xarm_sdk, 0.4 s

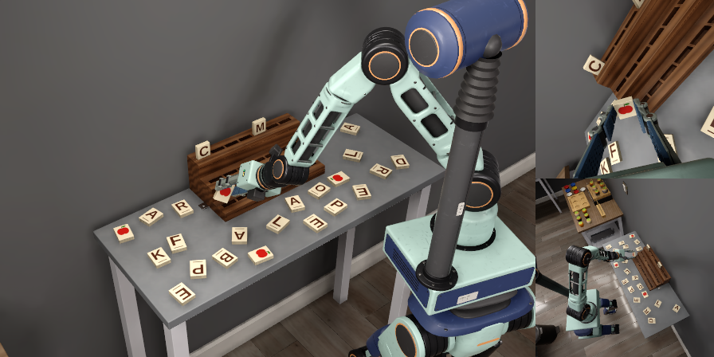R 417 449 110, 70 32 -64, -10 -84 -53, 39. Base. Camera -923 831 1245, 74 -27 -62, -34 -94 0
arm.set_servo_cartesian([417.3, 449.4, 109.8, -140.2, -34.0, -31.7])
arm.set_gripper_position(237)
base.move(0.0, 0.0, 0.0)

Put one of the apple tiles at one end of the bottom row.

arm.set_servo_cartesian([424.8, 435.8, 99.1, -171.3, -57.9, 7.9])
arm.set_gripper_position(183)
